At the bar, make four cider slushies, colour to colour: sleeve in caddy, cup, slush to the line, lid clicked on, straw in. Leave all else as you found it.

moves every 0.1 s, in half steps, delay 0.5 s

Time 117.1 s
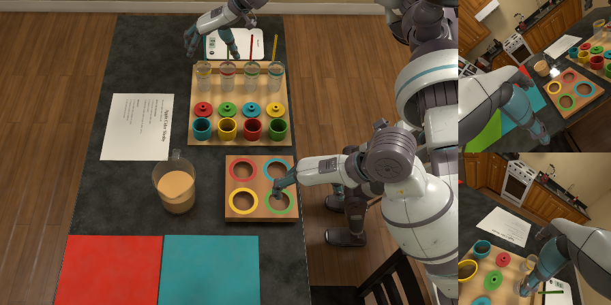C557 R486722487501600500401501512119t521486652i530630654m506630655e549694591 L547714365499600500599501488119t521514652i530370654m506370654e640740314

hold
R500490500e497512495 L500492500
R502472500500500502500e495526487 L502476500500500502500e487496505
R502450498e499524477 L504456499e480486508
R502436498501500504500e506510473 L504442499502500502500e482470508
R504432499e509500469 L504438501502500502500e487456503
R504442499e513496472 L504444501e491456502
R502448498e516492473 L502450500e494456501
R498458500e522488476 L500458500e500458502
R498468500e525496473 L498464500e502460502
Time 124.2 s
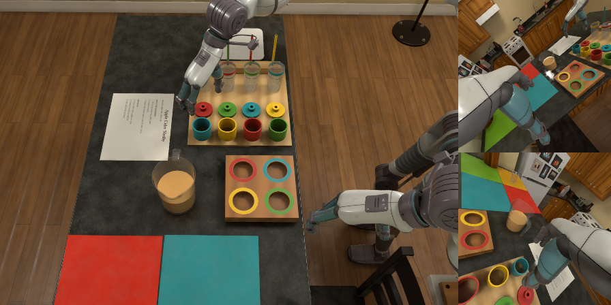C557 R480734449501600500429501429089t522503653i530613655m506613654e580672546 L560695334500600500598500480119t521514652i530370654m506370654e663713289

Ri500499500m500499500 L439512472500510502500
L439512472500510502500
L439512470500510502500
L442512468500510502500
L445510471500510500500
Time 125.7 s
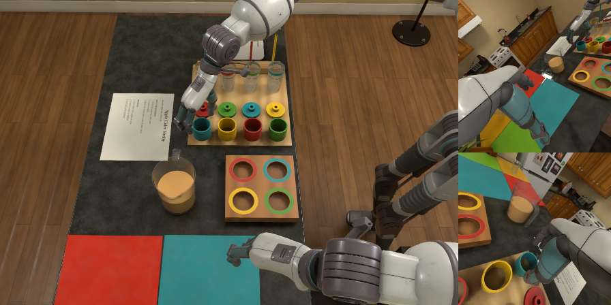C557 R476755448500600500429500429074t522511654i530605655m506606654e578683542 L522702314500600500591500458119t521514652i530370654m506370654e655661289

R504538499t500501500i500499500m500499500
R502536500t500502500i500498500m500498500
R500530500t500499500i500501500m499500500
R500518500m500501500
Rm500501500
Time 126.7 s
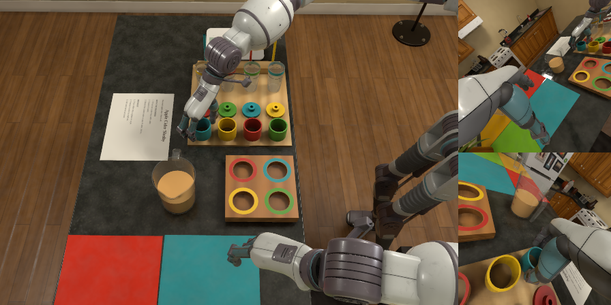C557 R478765447500600500429500429071t522513654i530604655m505604655e578690542 L522702314500600500591500458119t521514652i530370654m506370654e655662289

Rt500503500i500495500m500495500
Rt500503500i500496500m500496500
Rt500501500i500498500m500499500
Rt500506499i500496499m500499499
Rt500510498i500495499m500498499
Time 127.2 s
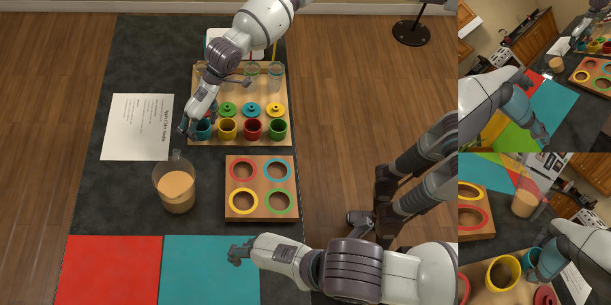C557 R478765447500600500429500429063t522516654i530600655m506600655e578689542 L522702314500600500591500458119t521514652i530370654m506370654e655662289

Ri500494499
Rt501511498i500492499m500495499
Rt501510499
hold
hold
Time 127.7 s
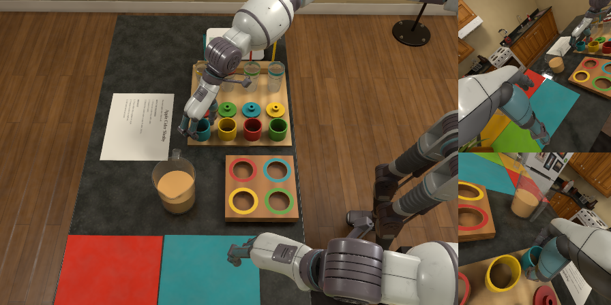C557 R478765447500600500429500429054t522520654i530593655m506596654e578689542 L522702314500600500591500458119t521514652i530370654m506370654e655662289

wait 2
R500496500
R500474500e500480502
R507450497e501464506
R526426483e503448513
R550424468502500500500e506442518
R575444451e507442516
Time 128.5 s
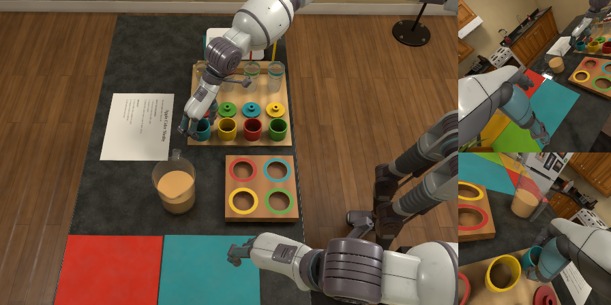C557 R478765447500600500429500429053t522520653i530593654m506595654e578689542 L522702314500600500591500458119t521514652i530370654m506370654e655662289

R591470441503500503500e506450512
R599494436e505460505
R599500436503500503500e503464497
R599500436e500468490
R601498435504498501500e498472483
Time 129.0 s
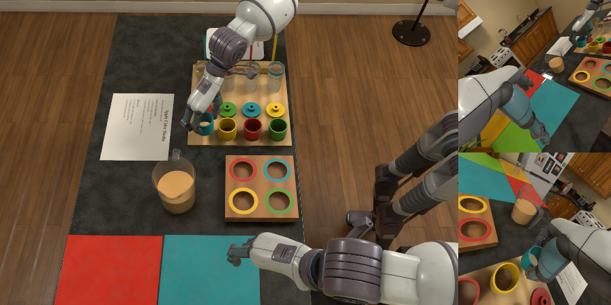C557 R482753444499600500429500429053t522520653i530593654m506595654e579680544 L522702314500600500591500458119t521514652i530370654m506370654e655661289

R601502437504498501500e495478476
R599500434503500503500e495480470
R599500434e493484466
R594506439502500500500e492490461
R568520456502498500500
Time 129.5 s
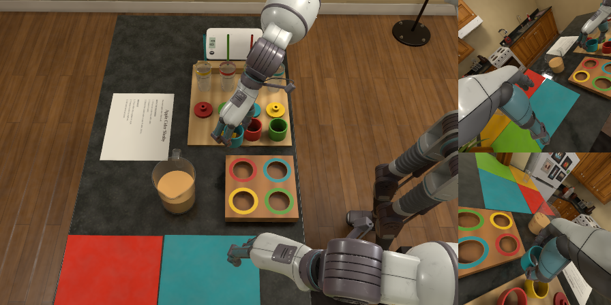C557 R504749430496600503429499430053t522520653i530593654m506595654e580669545 L522702314500600500591500458119t521514652i530370654m506370654e656661289

R536532475
R514534491
R502522498
R498510502
R500506502
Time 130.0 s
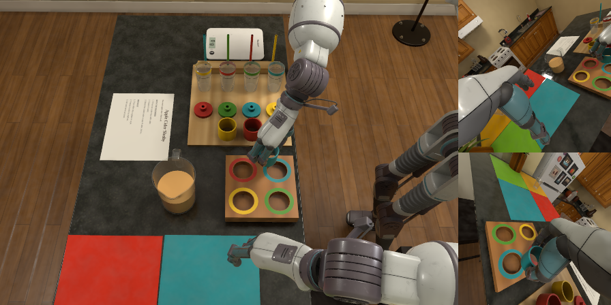C557 R531749412494600505429499429053t522520653i530593654m506595654e578665537 L522702314500600500591500458119t521514652i530370654m506370654e655661289

hold
hold
hold
R500502500
hold
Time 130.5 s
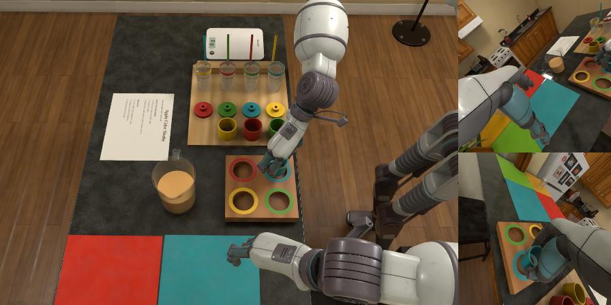C557 R536755409494600506430500429053t522520653i530593654m506595654e577668534 L522702315500600500591500458119t521514652i530370654m506370654e655661289

R506508499502500502500
R510512500
R510514500502500502500
R504512499
R503508497
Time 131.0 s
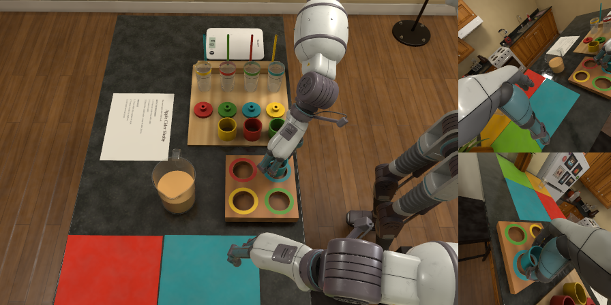C557 R536756409494600506430500429053t522520653i530593654m506595654e577668535 L522702314500600500591500458119t521514652i530370654m506370654e656661289

R503506497
R502506498
R502510500e498500498
R498512502497500495500e501506506
R495514505492500492500e503516515
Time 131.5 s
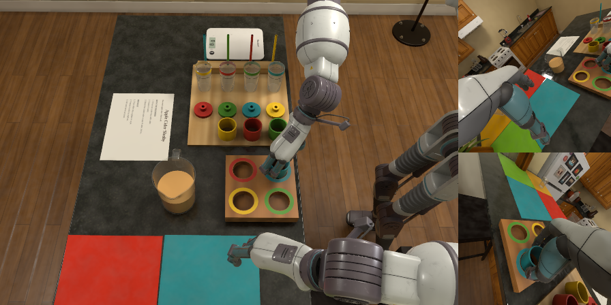C557 R538758409492599507430499429053t522520653i530593654m506595654e577670534 L522702314500600500591500458119t521514652i530370654m506370654e656661289

R492516506490500491500
R494518507492500492500
hold
R498504500
R500500498
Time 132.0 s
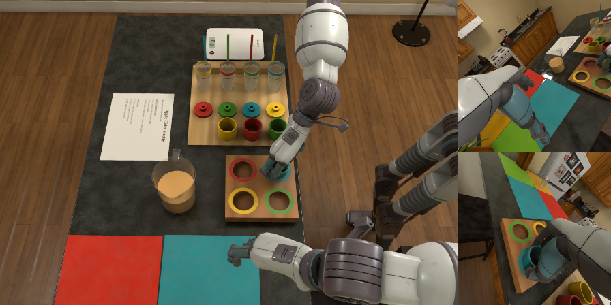C557 R538761409494600505430500429053t522520653i530592654m506594654e577671534 L522702314500600500591500458119t521514652i530370654m506370654e655662289

hold
hold
hold
Rt501506500i500497500m500498500
Rt499500500i500499500m500499500
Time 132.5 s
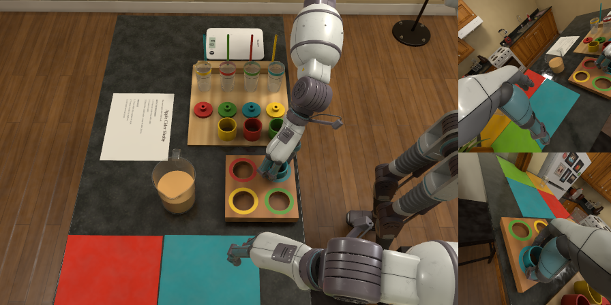C557 R537763409499600501430499429053t522520653i530592654m506594654e577675537 L522702314500600500591500458119t521514652i530370654m506370654e656661289

Rt500499500i500501500m500501500
R500500500
Rt500499500i500501500m500502500
Ri500502500
Rt500495500i500506500m500505500
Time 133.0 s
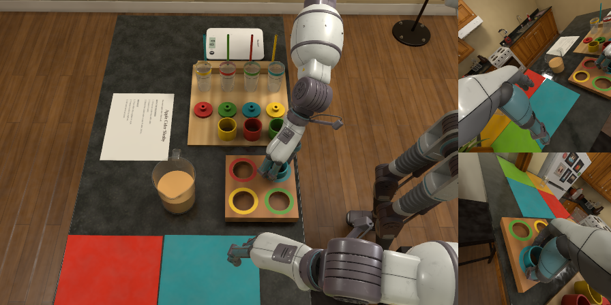C557 R537763409499600501430499429053t522520653i530593655m506595654e577675537 L522702314500600500591500458119t521514652i530370654m506370654e656661289

Rt500496500i500506500m500504500
Rt500498500
hold
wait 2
R500488500
R500470500
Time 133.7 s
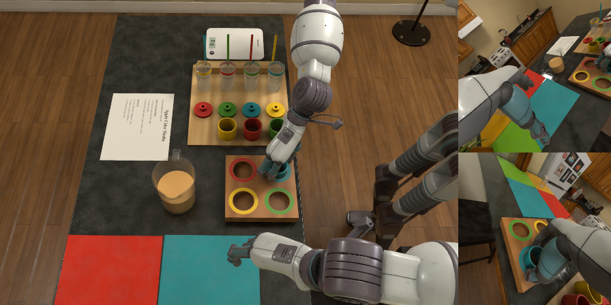C557 R537763409499600501430499429065t521515653i530600655m506600654e577675537 L522702314500600500591500458119t521514652i530370654m506370654e656661289

R487454511t500499500i500502500m500502500
R469452530e509466525
R447464553e512472538
R433482567e513488544
R426500573e512504546
R424504573498500498500e513508542
R424504573e514510538
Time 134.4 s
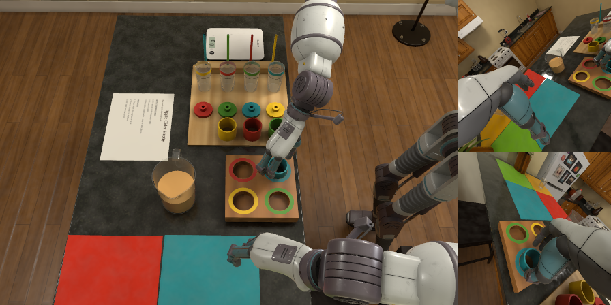C557 R536757411498600501430499429066t521515653i530601655m505601654e578672538 L522702314500600500591500458119t521514652i530370654m506370654e656661289

R426500573e513510534 Le500502500
R428504572e509516531
R429506570e506520526
R434504563e506518520
R448500548e505512513
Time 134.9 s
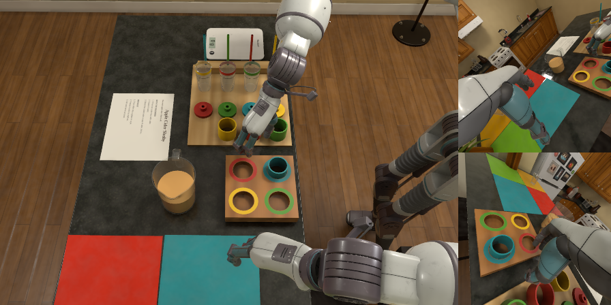C557 R519754428500600500430500429067t521514653i530602655m505602654e581670548 L522702315500600500591500458119t521514652i530370654m506370654e655662289

R471500530e505508507
R489502512e501504504
Re500498502
hold
R500500500
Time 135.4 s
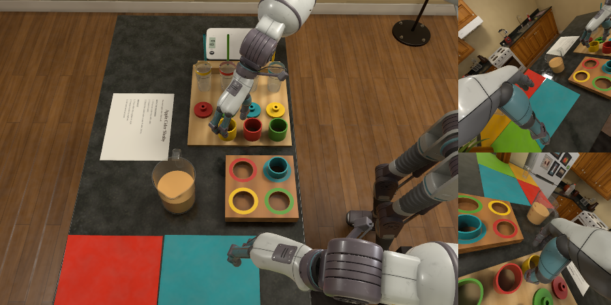C557 R501755445500600500430500429067t521514653i530602655m505602654e583673555 L522702314500600500591500458119t521514652i530370654m506370654e655663289

R498504502t500501500i500499500
R497520503t500505500i500497500m500499500
R499534504t500502500i500499500
R499540504t500502500i500499500
R498538502t500499500m500498500
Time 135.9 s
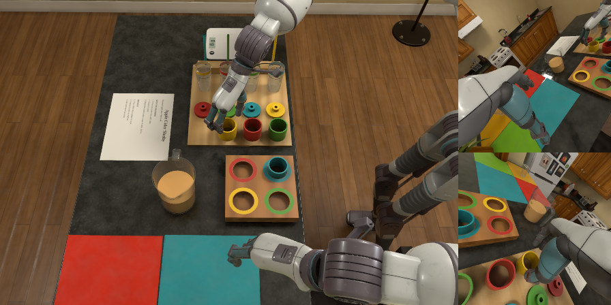C557 R499755448500600500430500429067t521514653i530602655m505602654e583675556 L522702314500600500591500458119t521514652i530370654m506370654e655663289

R498534502e499514496
R500524500e499508496
R500510500e500502498
hold
hold
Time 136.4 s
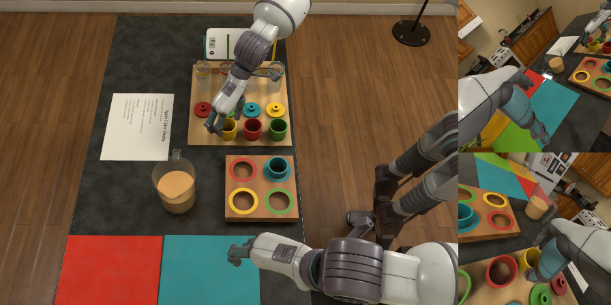C557 R498762449500600500430500429063t521517653i530600655m505601654e583678556 L522702314500600500591500458119t521514652i530370654m506370654e655663289

Rt500503500i500497500m500497500
Rt500505500i500495500m500495500
Ri500495500
Rt500504500i500495500m500495500
Rt500501500i500499500m501500500
Rt500505500i500497500m500499500
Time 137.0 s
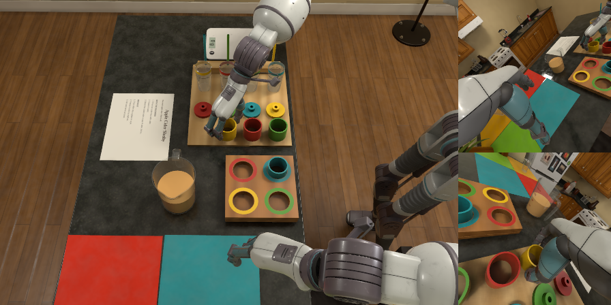C557 R498766449500600500430500429063t521516653i530600655m506600654e583680556 L522702314500600500591500458119t521514652i530370654m506370654e655662289

Rt501509499i500495500
Rt501511498i500494499m500498499
Rt501511498i500492499m500495499
hold
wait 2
R500488498
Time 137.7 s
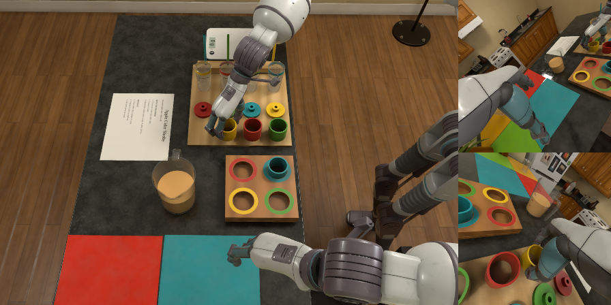C557 R498766449500600500430500429054t521521654i530595655m506595654e583680556 L522702314500600500591500458119t521514652i530370654m506370654e655662289

R501470496
R504452481
R511446453e492464473
R518458422502500502500e483464449
R520476402503500503500e479474432 L500502498
R524496397503500503500e479486423
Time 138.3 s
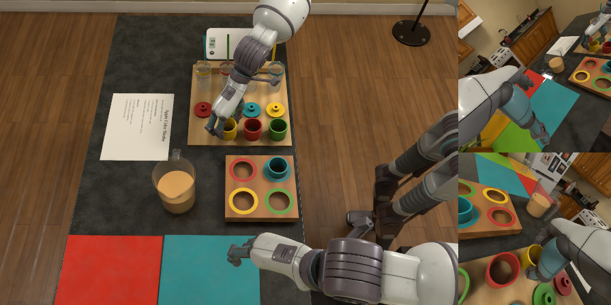C557 R498764448500600500430500429053t522521653i530595655m506594654e583680556 L522702314500600500591500458119t521514652i530370654m506370654e655662289

R522500396503500503500e479490421
R522498396e480490417
R524498397503500503500
R524496397503500505500
R522494396503500505500e489494411
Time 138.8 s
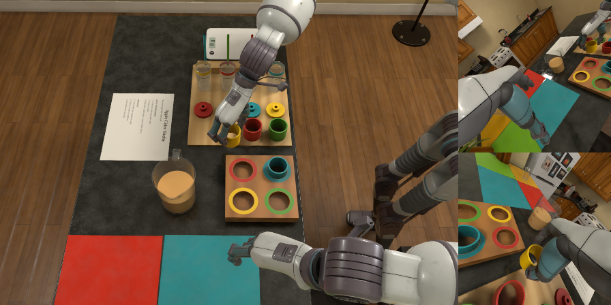C557 R502755432498600501430500429053t522521653i530595655m506594654e580673547 L522702314500600500591500458119t521514652i530370654m506370654e655662289

R524500397e492496410
R521498398503500505500e495516415
R519498410e495544431
R516500432e497556452
R509504461e498550473
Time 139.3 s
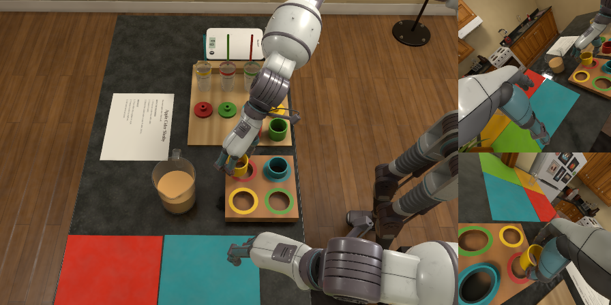C557 R507754406496600504429500429053t522521653i530595655m506594654e575671526 L522702315500600500591500458119t521514652i530370654m506370654e655662289

R502506484500500502500e500538490
R500508498e500532500
R502510502e499530504
Re499522504
hold
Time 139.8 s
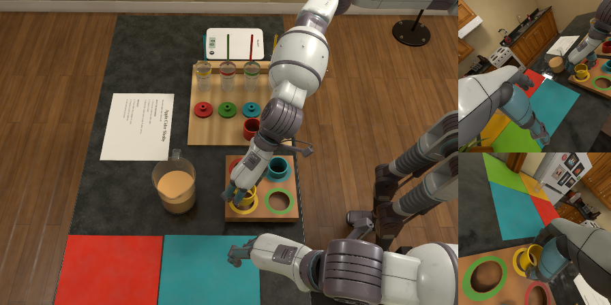C557 R511754385494600506429500429053t522521653i530595655m506594654e574677506 L522702314500600500591500458119t521514652i530370654m506370654e655662289

hold
R500500500
hold
R498506502
R495512505498500502500e500522508
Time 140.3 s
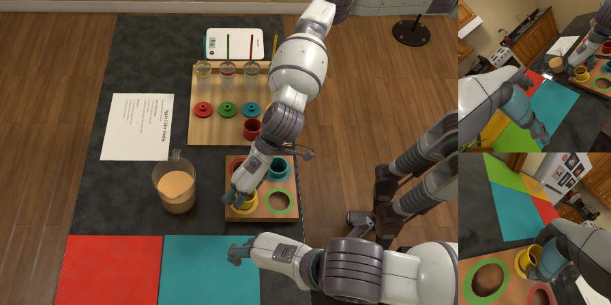C557 R512755383494600506429500429053t522521653i530595655m506594654e574685506 L522702315500600500591500458119t521514652i530370654m506370654e655662289

R495518505e502534511
R497516503e503536507
R500510500e502530502
R504506499e502526500
R505506497e502528498
R500506498e502526498
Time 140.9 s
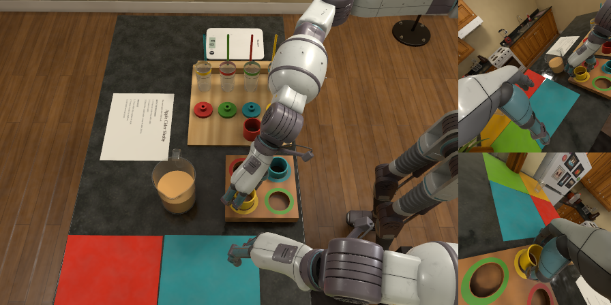C557 R511757384493600505429499429053t522521653i530595655m506594654e574687506 L522702314500600500591500458119t521514652i530370654m506370654e655662289

R498512502498500498500e504528501
R495516505495500495500
R493514505492500492500
R495518505492500492500
R497516503493500494500
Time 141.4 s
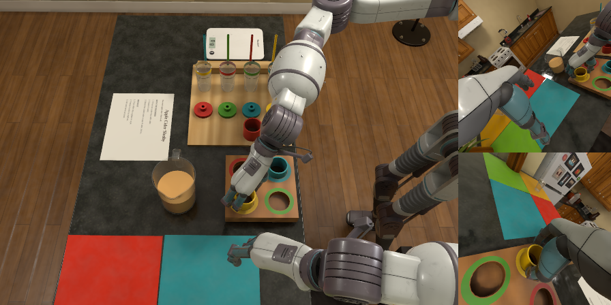C557 R511759383493600505429499429053t522521653i530595655m506594654e574695507 L522702314500600500591500458119t521514652i530370654m506370654e655662289

R498508502
hold
hold
hold
Rt500506500i500496500m500498500
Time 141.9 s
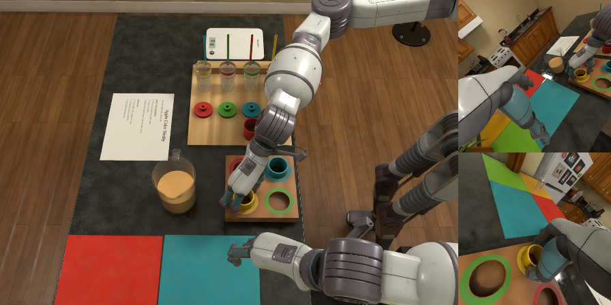C557 R511764384498600500429499429053t522521653i530594655m506594654e575701508 L522702314500600500591500458119t521514652i530370654m506370654e655662289

Rt501500500i500499500m500499500
Rt500499500i500501500m500501500
hold
Rt500499500i500501500m500502500
Ri500501500
Rt500495500i500505500m500505500
Rt500494500m500505500
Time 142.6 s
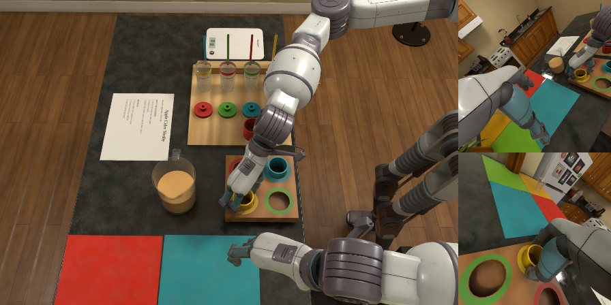C557 R510764384499600499429499429054t522520653i530595655m506594654e575703509 L522702314500600500591500458119t521514652i530370654m506370654e655662289

Rt499494500
Rt499498500
Rt500501500i499500500
hold
R500486500
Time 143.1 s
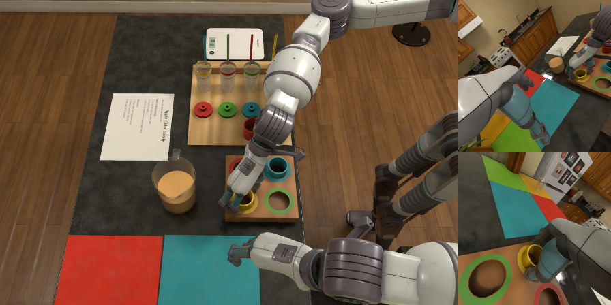C557 R510764384499600499429498429061t522517653i530599655m505598654e575703509 L522702314500600500591500458119t521514652i530370654m506370654e655662289

R502462502
R503446523t500499500i500501500m500502500
R509450558e498470561
R512468593500500498500e501480593
R513484614e508490609
R514502620e517502615
R514506620e523504614
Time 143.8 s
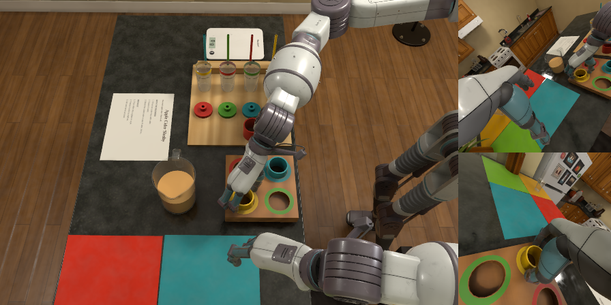C557 R510761384499600499429498429066t522515653i530601655m505601654e575701510 L522702314500600500591500458119t521514652i530370654m506370654e655662289

R514506618e528502609
R516508619e533502606
R516506619e536500603
R516506619e541500600
R512508607503500497500
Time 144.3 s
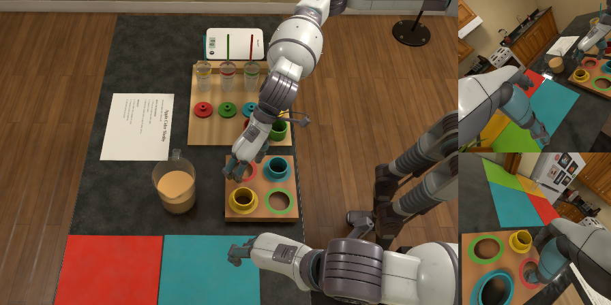C557 R513754406498600499429498429068t521514653i530602655m505602654e577697532 L522702315500600500591500458119t521514652i530370654m506370654e655663289

R508504584
R505502550
R503502521
hold
hold
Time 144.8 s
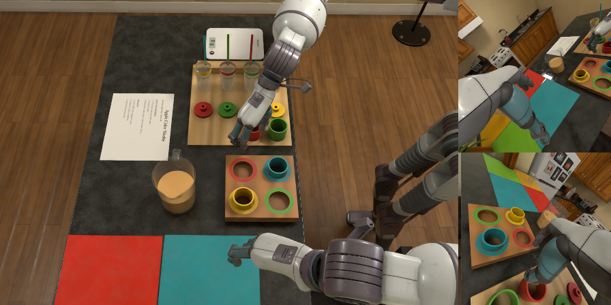C557 R518755436498600499429498429068t521514653i530602655m505602654e586698559 L522702314500600500591500458119t521514652i530370654m506370654e656662289

R498500500500500500500
R500506502t500501500
R501518504t500505500i500497500m500499500
R503532505t500502500i500499500
R502538502t500502500i500499500
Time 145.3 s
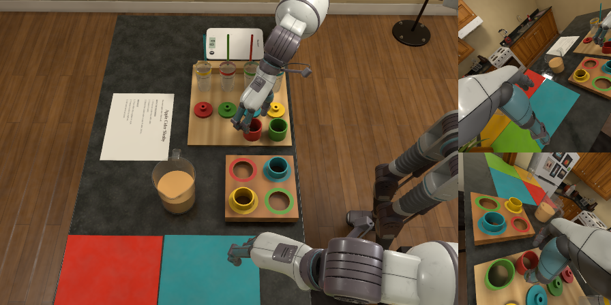C557 R519755448500600500429500429068t521514653i530602655m505602654e591698569 L522702315500600500591500458119t521514652i530370654m506370654e656662289

R500538500m500498500
R500532498e500512498
R500524500e500506500
hold
hold
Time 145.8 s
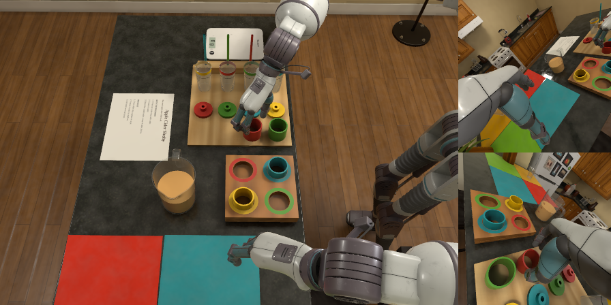C557 R519759449500600500429500429064t522517653i530600655m505602654e591700569 L522702315500600500591500458119t521514652i530370654m506370654e655662289

Rt500501500i500498500m500498500
Rt500505500i500495500m500495500
hold
Rt500504500i500495500m500495500
Rt500499500i500499500m501500500
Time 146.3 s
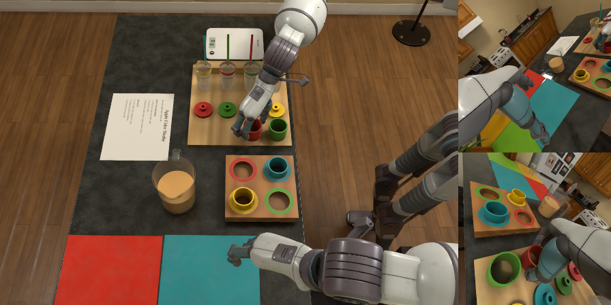C557 R519766449500600500429500429063t522517653i530600655m505600654e592703569 L522702314500600500591500458119t521514652i530370654m506370654e655662289

Rt500503500i500497500m500499500
Rt500508499i500495499m500499499
Rt500511499i500493499m500497499
Ri500494499
Rt501511499i500493499m500496500
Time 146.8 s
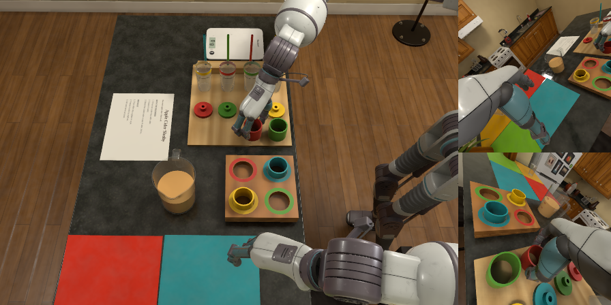C557 R519766449500600500429500429055t522520653i530595655m506595655e592703569 L522702314500600500591500458119t521514652i530370654m506370654e655662289

hold
hold
R500496500
R499476496
R499454487
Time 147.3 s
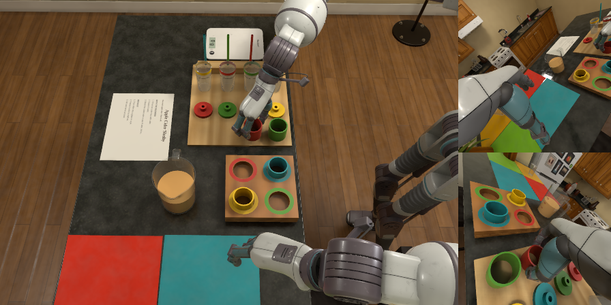C557 R519766449500600500429500429053t521521653i530595655m506595654e592703569 L522702314500600500591500458119t521514652i530370654m506370654e655662289

R492446455502500502500
R487454421503500503500e462470432
R481472393505500503500e452476405
R477486384507500506500e454484395
R480500383507500506500e457494390
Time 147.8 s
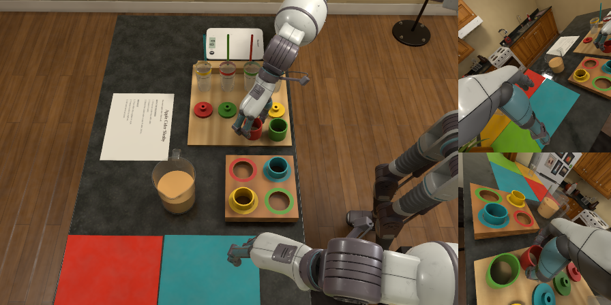C557 R519763448500600500429500429053t522521653i530594655m506594655e591702569 L522702315500600500591500458119t521514652i530370654m506370654e655662289

R480498389505500507500e465494393
R484496410503500507500e477494411
R488498436503500505500e487496433
R493504468
R498510489500500502500
